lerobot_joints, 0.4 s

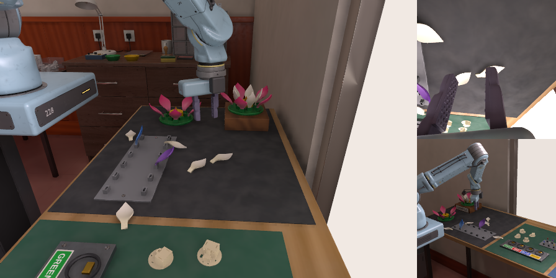R joints 33 63 52 105 -86 59 103, 574 3 93, 4 -4 -100, 89 46 1, 35. Torso joints 568. Camera 609 -618 324, -6 90 -44, 100 7 0
{"j1.pos": 33.0, "j2.pos": 62.6, "j3.pos": 52.0, "j4.pos": 105.2, "j5.pos": -86.5, "j6.pos": 58.7, "j7.pos": 103.3, "grip.pos": 49, "t1.pos": 567.8}

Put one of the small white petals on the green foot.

{"j1.pos": 30.0, "j2.pos": 63.2, "j3.pos": 48.7, "j4.pos": 102.0, "j5.pos": -89.5, "j6.pos": 61.7, "j7.pos": 119.8, "grip.pos": 49, "t1.pos": 568.6}
